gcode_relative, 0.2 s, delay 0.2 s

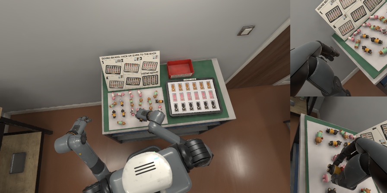R 381 -89 981, 1 1 -100, 80 60 1, 8, tips 16 29 123, 25 62 125, 6 44 67, -13 40 60. L 420 249 1111, 0 -1 -100, -89 45 0, 96, tips 17 13 122, 29 -106 123, 6 -107 125, -18 -107 121. Base. Camera 129 -19 2093, 33 -13 -93, -39 -92 -1

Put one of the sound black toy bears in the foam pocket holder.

T1 G91 G1 X-6.1 Y-35.4 Z1.5 A0.1 B0.0 C-12.2 S0.0
